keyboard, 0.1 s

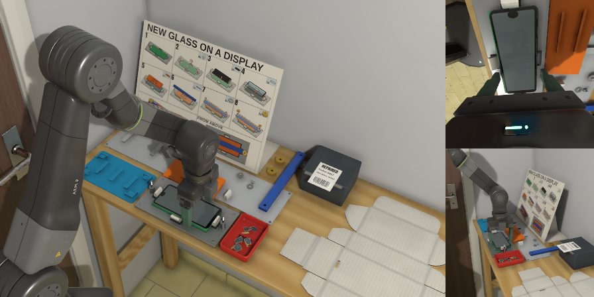R -37 1027 851, -1 100 0, 51 0 86, 87. Camera 1051, 2 69 72, 100 -2 0

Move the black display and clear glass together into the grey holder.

> x17
